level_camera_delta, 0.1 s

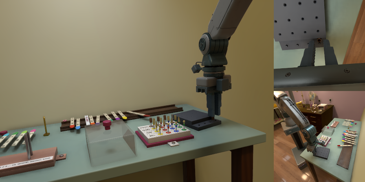R 243 191 634, 0 100 0, 89 0 46, 16. Camera 232, -1 16 99, 100 8 0

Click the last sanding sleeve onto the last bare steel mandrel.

R500510500
